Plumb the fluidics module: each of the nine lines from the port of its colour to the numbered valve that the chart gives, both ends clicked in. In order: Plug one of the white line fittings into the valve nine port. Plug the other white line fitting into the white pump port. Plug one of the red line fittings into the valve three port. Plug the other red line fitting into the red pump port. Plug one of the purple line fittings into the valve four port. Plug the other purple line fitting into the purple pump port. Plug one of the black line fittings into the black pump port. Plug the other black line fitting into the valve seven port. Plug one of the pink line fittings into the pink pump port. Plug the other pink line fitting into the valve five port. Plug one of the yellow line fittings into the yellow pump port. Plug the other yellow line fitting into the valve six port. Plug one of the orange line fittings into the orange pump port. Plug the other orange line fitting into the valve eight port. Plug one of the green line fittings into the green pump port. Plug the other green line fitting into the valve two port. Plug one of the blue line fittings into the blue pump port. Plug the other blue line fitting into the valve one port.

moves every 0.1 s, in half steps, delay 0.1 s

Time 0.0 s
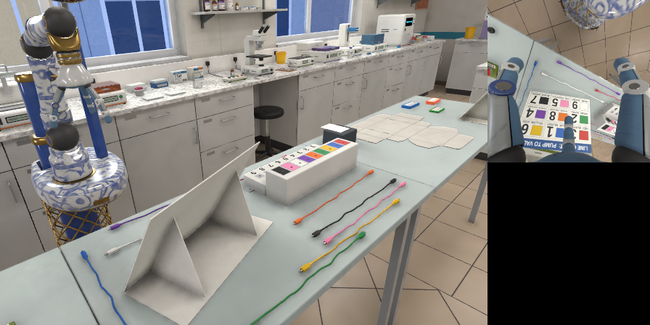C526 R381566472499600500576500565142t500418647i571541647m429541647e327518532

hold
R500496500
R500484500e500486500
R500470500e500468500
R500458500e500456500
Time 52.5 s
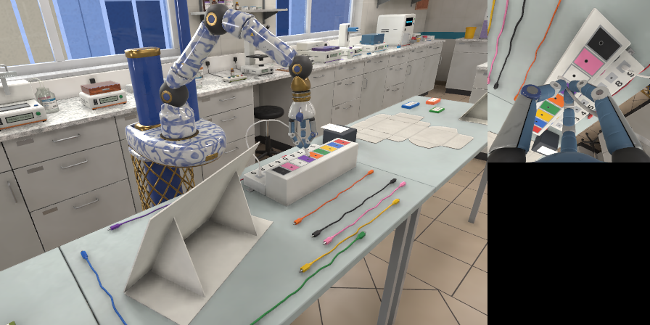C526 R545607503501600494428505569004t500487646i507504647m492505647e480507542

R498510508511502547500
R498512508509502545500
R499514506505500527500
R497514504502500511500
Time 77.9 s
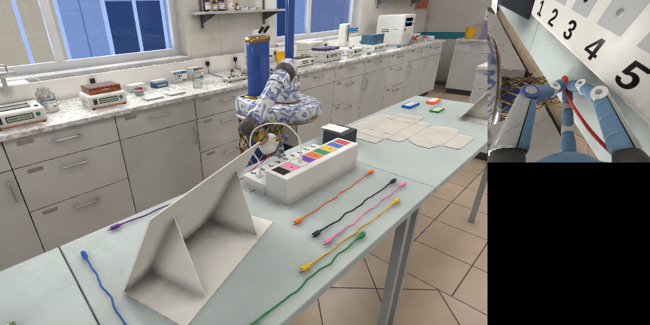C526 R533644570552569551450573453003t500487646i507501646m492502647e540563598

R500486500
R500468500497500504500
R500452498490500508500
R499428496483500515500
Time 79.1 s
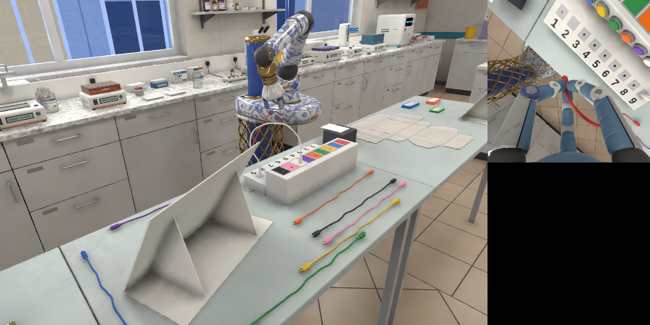C526 R531596565522597512444523420003t500487646i507501646m492502647e562511621

R497344485483446503500
R501342484488444500500
R513342484490444500500
R533348486481444502500
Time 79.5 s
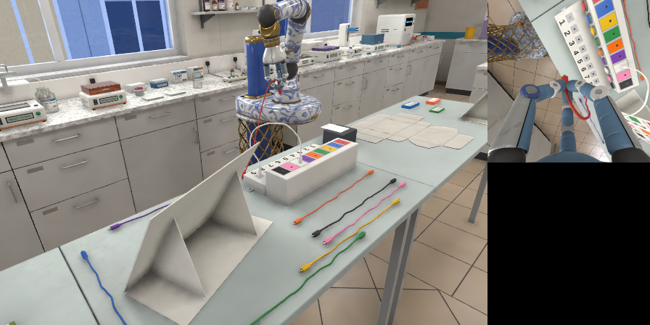C526 R531563562516599504478508403003t500487646i507501646m491502647e559503631

R556358487471444504500
R584374489464444505500
R608396489462446505500
R631422490465446503500
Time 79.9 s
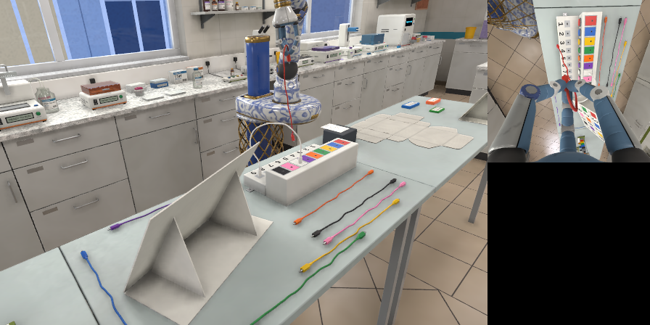C526 R541533559513599491518489402003t500487646i507501646m491502647e558499637

R646442493469444502500
R655464493473444503500
R658480496477446501500e540496524
R662492498480446500500
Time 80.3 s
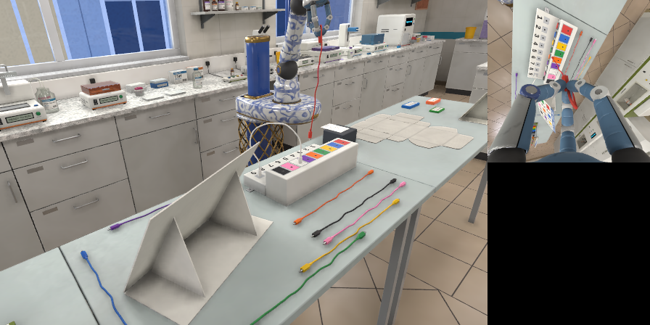C526 R571520556517595475555470422003t500487646i507501646m491502647e565494646

R661502502480446500500
R658518506481446502500
R657530512483446503500
R652546515487446503500
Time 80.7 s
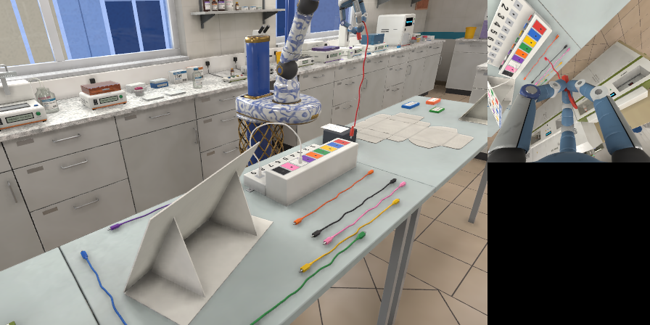C526 R605521556526592470580462454003t500487646i507501646m491502647e573495648

R641560519491444506500
R612580519496444511500
R578596518503446517500
R522606513512450523500
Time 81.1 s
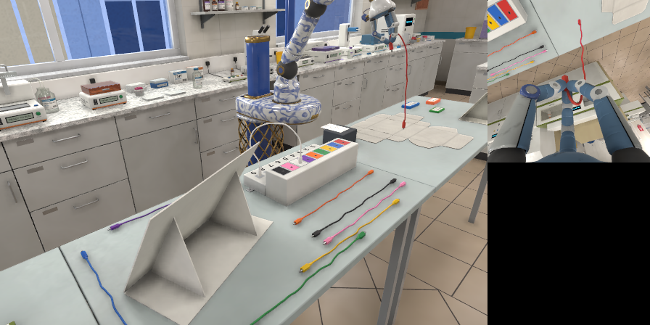C526 R634533560532592476593465493003t500487646i507501646m491502647e582499646

R470612506521456527500
R422612500526466524500
R392610498525476517500
R376608497516488509500e473494492
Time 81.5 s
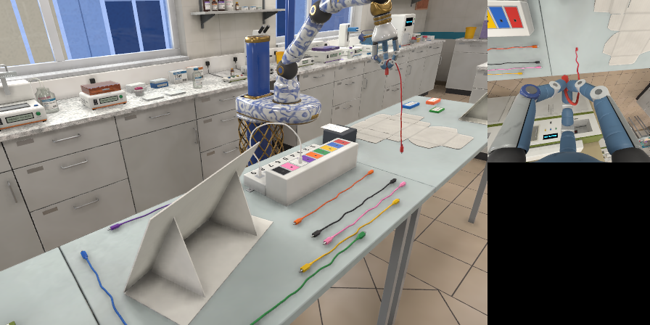C526 R631556562521598497596480520003t500487646i507501646m491502647e585504638

R374606497
R374606497
R373608492
R374608489
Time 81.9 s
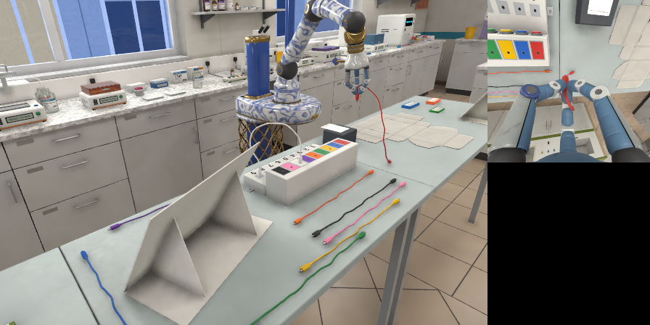C526 R605579562517598505595482524003t500487646i507501646m491502647e578502637

R377608483
R380608480
R384608476
R402600478
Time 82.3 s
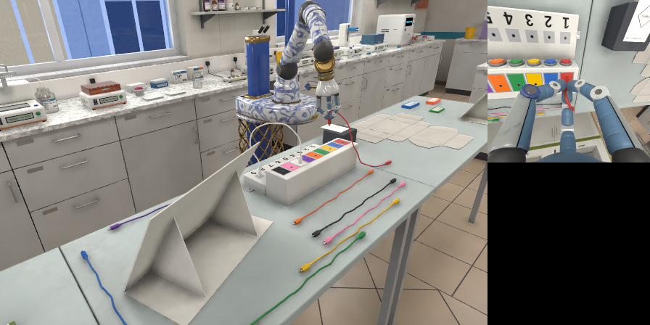C526 R578602559517598506595482524003t500487646i507501646m491502647e571506629

R424588482
R447566487497500504500e489534465
R471544492e499522477
R488522498
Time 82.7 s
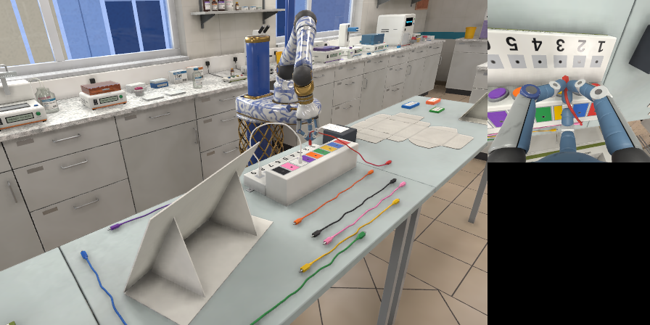C526 R561621556517598506595482524003t500487646i506501646m491502647e565514619

R496506499
hold
hold
R507508507498500512500
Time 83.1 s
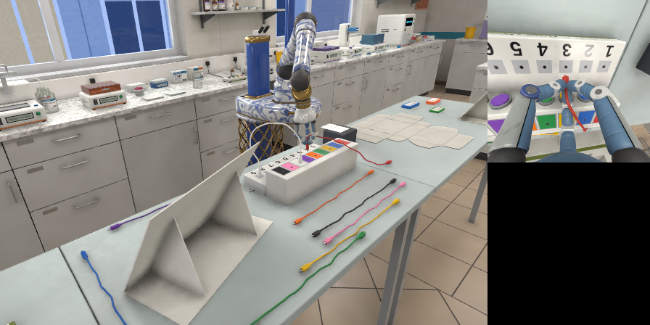C526 R559624555516599505596483524003t500487646i506501646m491502647e565515618

R510516512496500522500
R513516509494500517500
R506514501
R502514498
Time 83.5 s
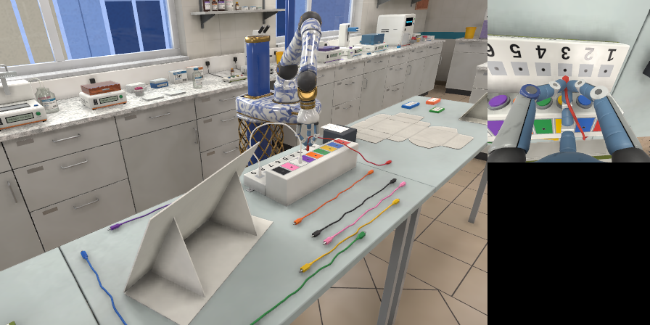C526 R561626557506600502597494525003t500487646i506501646m491502647e570515619

R503514496
R503514496
R500514500
R500510502
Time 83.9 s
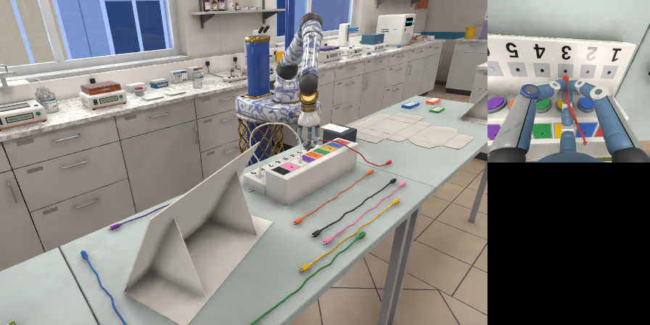C526 R561629556506600502597494524003t500487646i506501646m491502646e571516618

Rt500502500i501504501m502503500
Rt500503501i502507502m502504500
Rt500505501i502509503
Rt500505501i502507503m502501500
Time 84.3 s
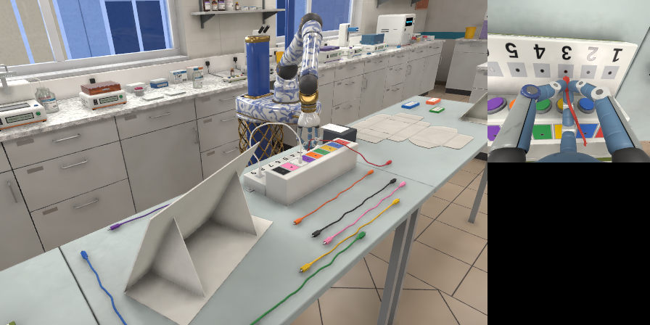C526 R561630556505600502597494524004t500488646i507504646m492505647e571516618

Rt500502501i501502502m502500500
Rt500498501i499496499m503500499
hold
hold
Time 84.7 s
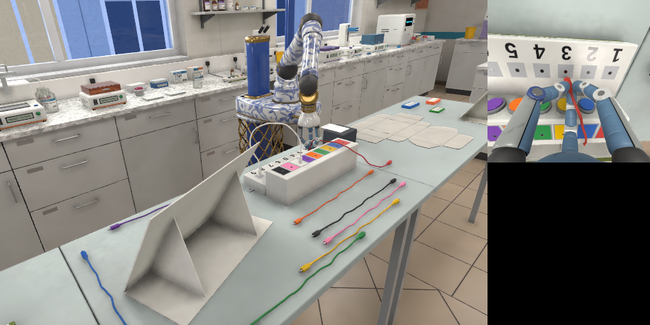C526 R561630556506600502597494524007t500493646i509510649m491511648e571516618

R500502500t500495501i498495498m503499499
R500498500t500494500i497492497m503500499
R500492500t500495499i497491496m502501499
R500484502t500495499i497492496m501502500
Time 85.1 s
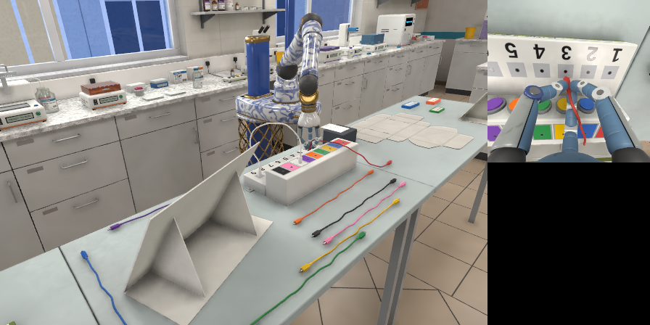C526 R561630556506600502597494524006t500489647i508504647m493511648e571516618

R500480502t500499500i499500499
R500482500t500502500i500504501
R500486498t500503501i501505502
R500492500
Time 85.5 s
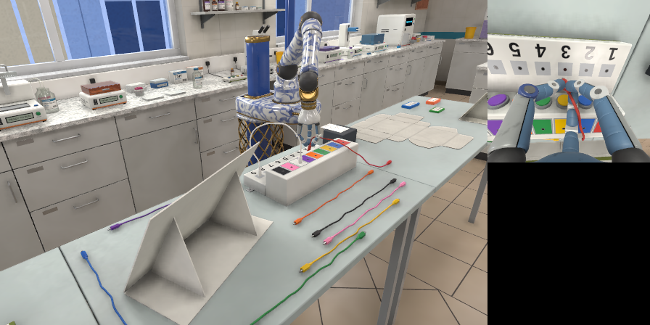C526 R561626557506600502597494524007t500486646i506500645m494513648e571515619

R500496500t500501500i501502501
Rt500501500
hold
hold
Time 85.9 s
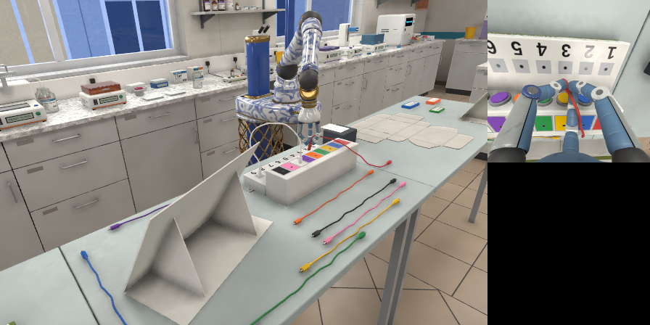C526 R561625556506600502597494524007t500488647i507504646m494513648e570514620

R491502506506500491500
R481506512514500482500
R475508513517500477500
R479510514515500477500
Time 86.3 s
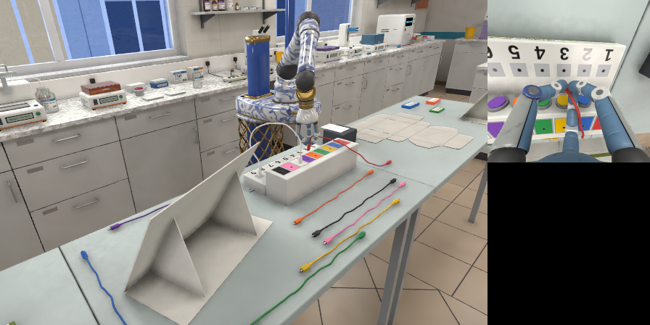C526 R560626558511599507596487524007t500488647i507504646m494513648e567515618

R488510508509500486500
R498510502
R504510499
R504510499
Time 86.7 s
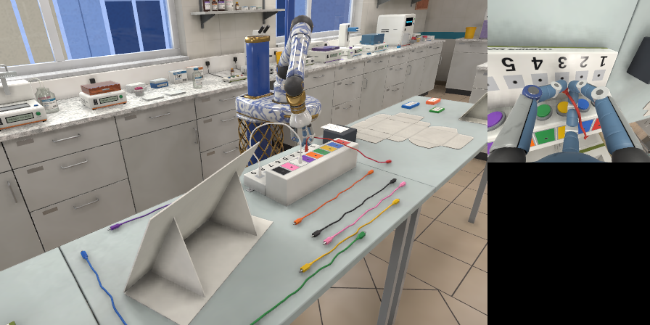C526 R557628560522597514594475523007t500488647i507504646m494513648e560518614

R502508498
R500506498
R500504500
hold
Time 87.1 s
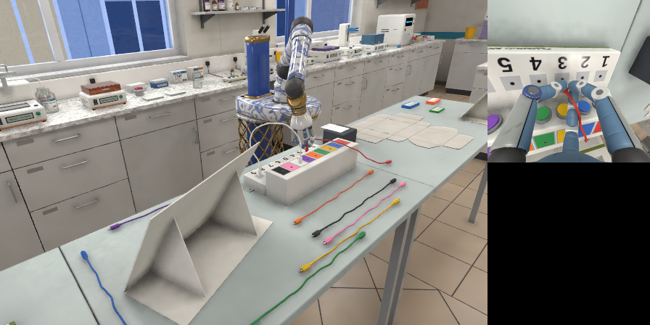C526 R558630559522597514594475523007t500488647i507504646m494513648e561519614

hold
hold
R500498498496500501500
R503496496489500504500
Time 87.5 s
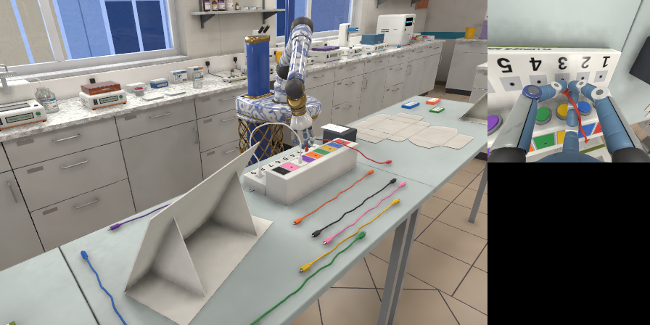C526 R558630559522597513594476523007t500488647i507504646m494513648e561520614

R505494497482502507500
R505492497478502508500e519470528
R505492497480500508500
R502494498484500507500
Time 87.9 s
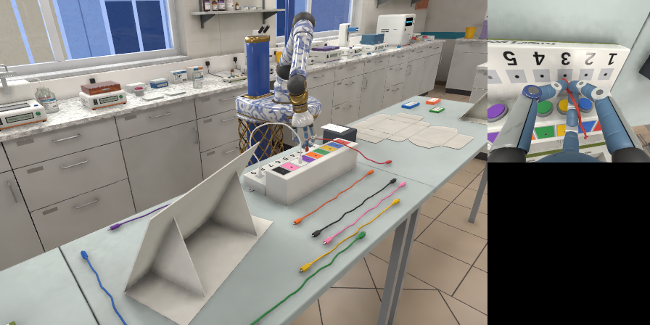C526 R559629558517598500595483525007t500488647i507504646m494513648e563515618

hold
hold
hold
R502500498
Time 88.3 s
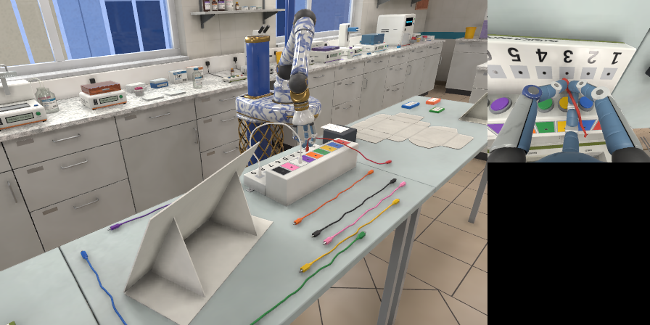C526 R559628558515599495596487525007t500488647i507504646m494513648e564512620

hold
R500500500m499491499
hold
Rm500493499
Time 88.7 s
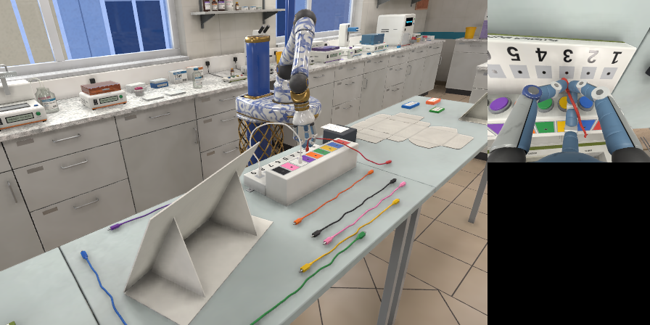C526 R559628558515599496596487525005t500488647i507504646m493509648e564513620

Rm501495498
Rm503494497
Rt500501499m504493497
Rt500502498m505493496
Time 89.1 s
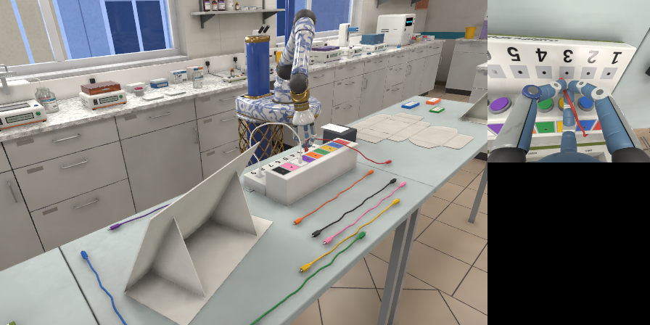C526 R559628558515599495596487525004t500487647i507504646m492505647e564513620

Rt500504498m506493496
Rt500505498m506494496
hold
hold
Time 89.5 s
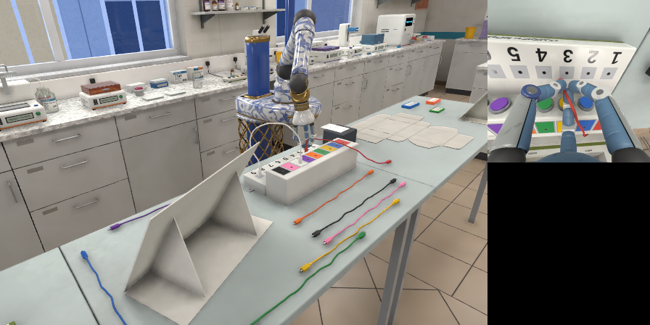C526 R559628558515599496596487525004t500487647i507504647m493504647e564513620

R502496502
R501492506
R501492515
R502494521
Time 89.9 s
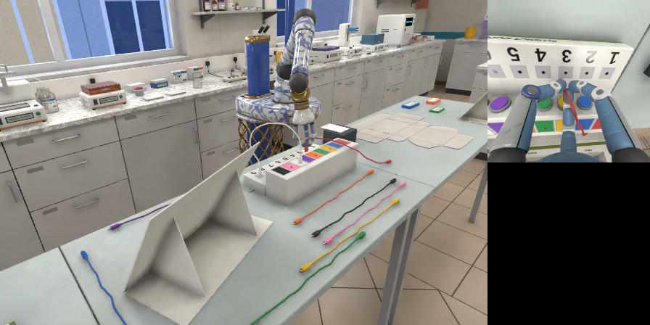C526 R559628559515599495596487525004t500487647i507504647m493504647e564512621

R504500521
R503504515
R501506506
R500506502
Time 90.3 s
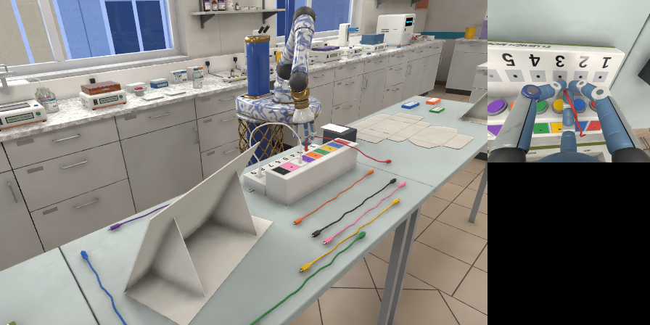C526 R560628562515599495596487525004t500487647i507504647m493504647e564510623

R500508502
R500508500
R500506500
hold
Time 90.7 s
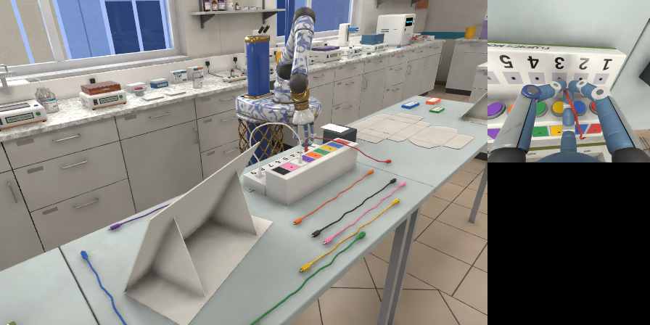C526 R560629562515599496596487526004t500487647i507504647m493504647e564510622

hold
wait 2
Rt500495499i501501500m501500500
Rm501500500
Rt500495499m500499500
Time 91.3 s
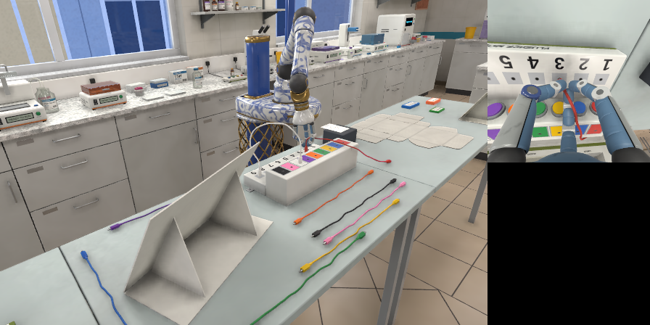C526 R560629563515599495596487525004t500487646i508504647m493504647e564510622

Rt500493500m500499500
hold
Rt500497501m500500499
hold
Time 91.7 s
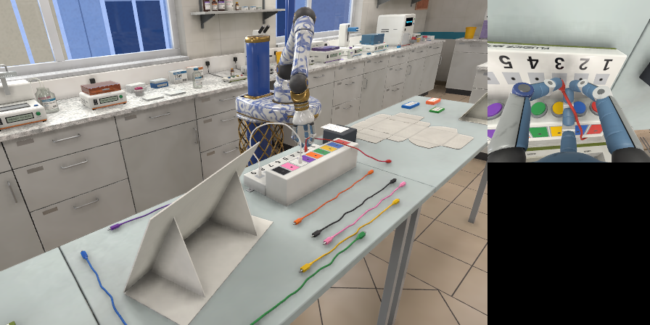C526 R560630563515599496596487525010t500478646i508505647m493504647e564510622

hold
hold
hold
Rm500500501
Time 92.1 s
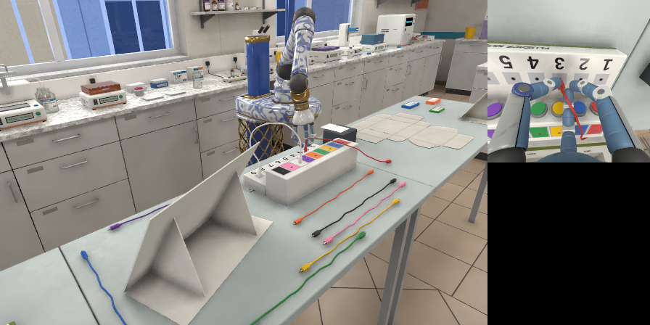C526 R560630563515599496596487525011t500478646i508505647m493504646e564510622

R500500498
R499500494502500500500
R498500487506500499500
R498500479511500498500
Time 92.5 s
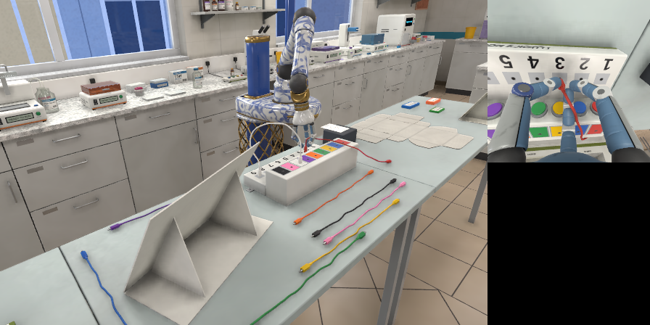C526 R560630562515599496596487525011t500478646i508505647m492504647e564511622

R496500479511498498500
R497500483510498500500t500501500
R498500489m499501500
hold
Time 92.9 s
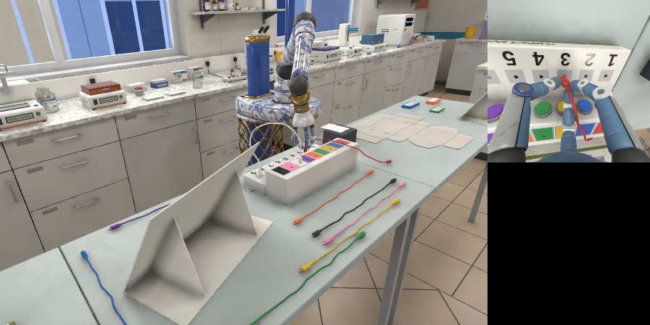C526 R559630558516599504595484525011t500478646i508505647m492504647e564516617

hold
hold
hold
R500496500
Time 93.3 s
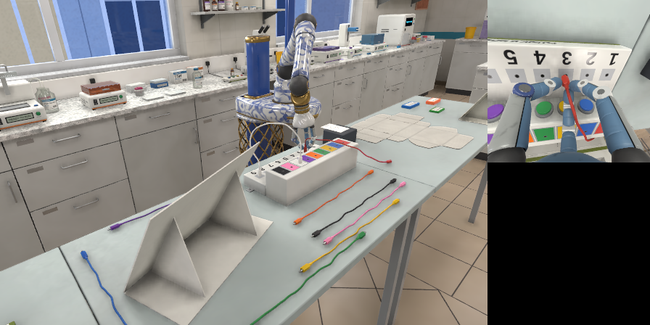C526 R559630558516599504596484525011t500479646i508505647m492505647e564516617

R500492500
hold
hold
hold
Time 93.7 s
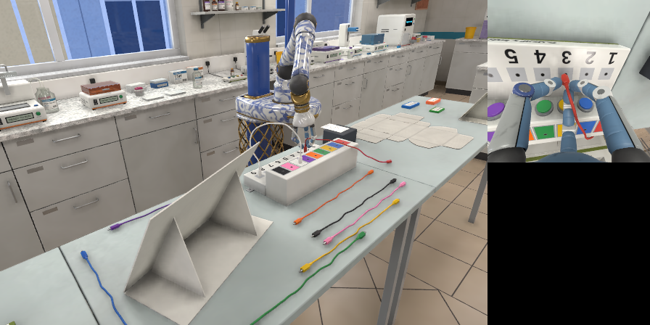C526 R559629558516599504596484525011t500479646i508505647m491505647e564516617

Rt500507501i499499500m502499500
hold
Rt500508500
Rt500505499i499499500
Rt500507498i498499499
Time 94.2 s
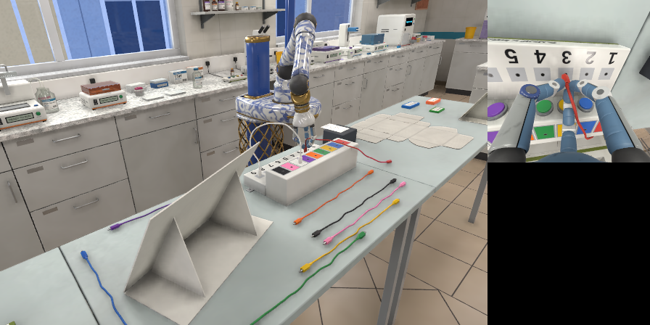C526 R559629558516599504596484525006t500485648i508505647m493504647e564516617

Rt500508497i497497498
Rt500509497i496496498
Rt500508496i495493497
Rt500506496i495491496
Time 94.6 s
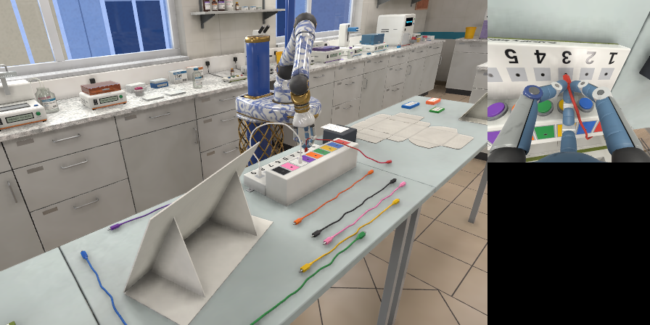C526 R559629558516599504596484525003t500489647i508506647m493504647e564516617

Rt500504496i494489495
hold
hold
hold
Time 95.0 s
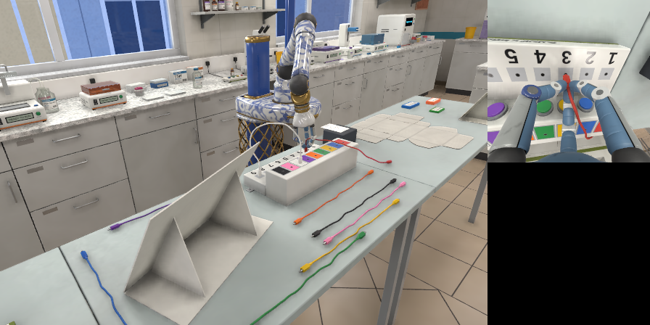C526 R559629558516599504596484525003t500488646i507504647m493504647e564516617

hold
R500502500
R500504500
R502506500502500500500
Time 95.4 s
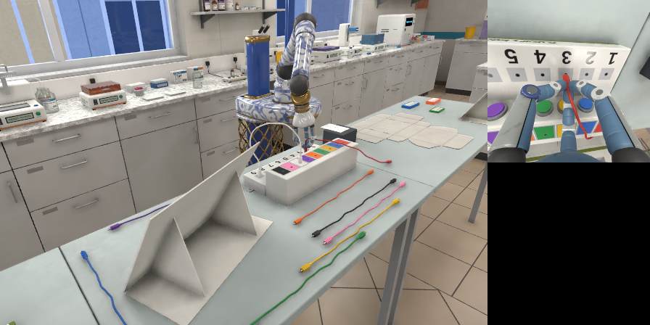C526 R559629558516599504596484525003t500488646i507504647m493504647e564516617

R502506500502500502500
R502508500501500504500
R502510502501500504500
Rt500500501i500500499
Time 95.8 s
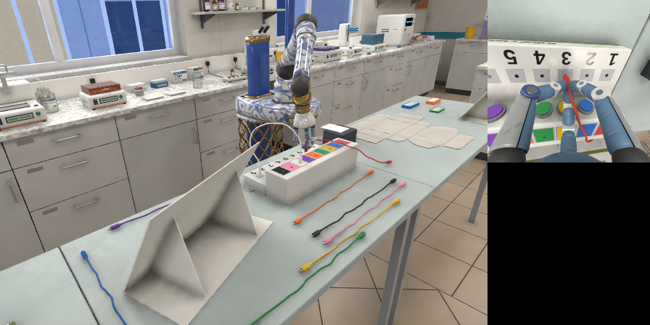C526 R559630558514599505596486525003t500488645i507504647m493504647e565517617

R500506500500500502500t500500502
Rt500502502i499499499
Rt500502502i498496499m500500499
Rt500501502i496494499
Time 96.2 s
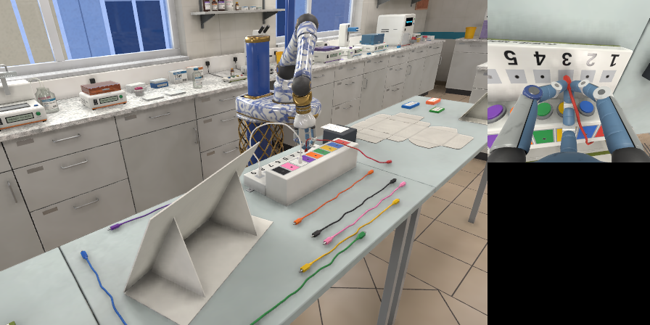C526 R559630558512599505596487525004t500489647i508507647m493504647e566517617

Rt500499501i496492498
Rt500502499i499498499m503498500
R502508500m504498500
R500510500m504498500
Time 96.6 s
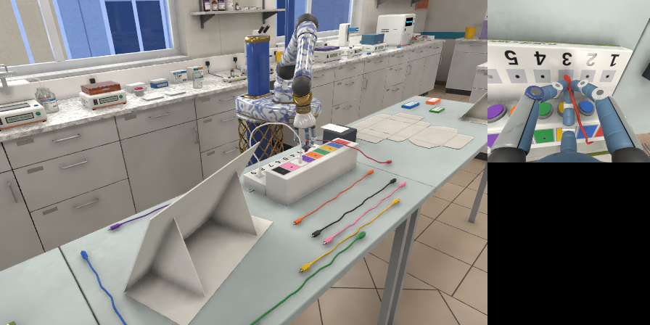C526 R559630558512599505596487525003t500490648i509507648m494504647e566517617

R500514500t500506497i492493495m505497496
R500520500t500507497i490492494m506495495
R500526500
R500528500
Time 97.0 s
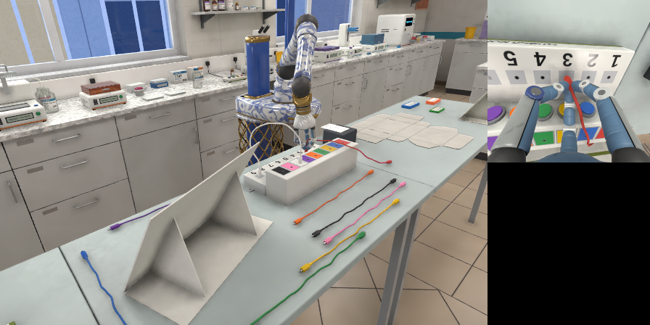C526 R559631558512599505596487525002t500492646i508508648m495505646e566517616

hold
hold
hold
R504506503
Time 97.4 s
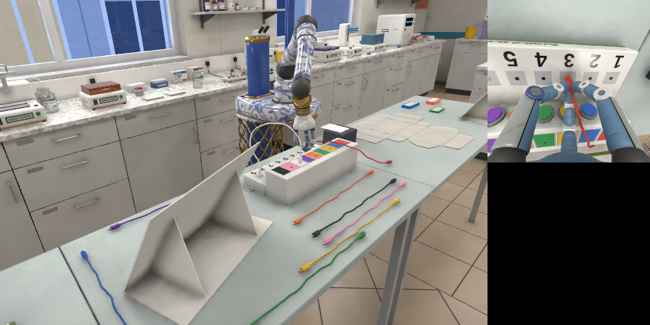C526 R558632557512599504596487525002t500492646i508509647m495505646e566518615

R504494503
R502494502
Ri490491495m507496496
Rt500509496i489491494m508495495
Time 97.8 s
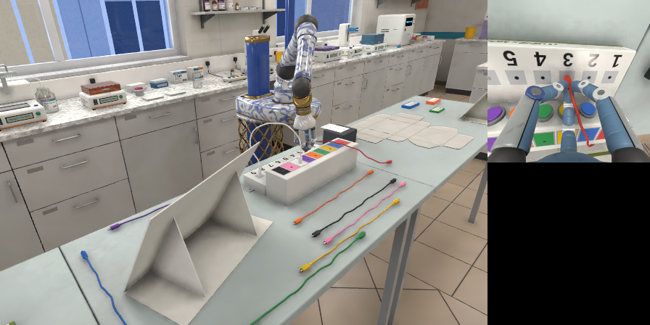C526 R559631557512599505596487525002t500491647i508507647m494503646e566518616

Rt500510495i488491492m509495494
hold
Rt500501497i497496495m501500497
Rt500484500i513505499m485509501
Rt500473500i524511499m475515501
Rt500474500i525512500m475514501
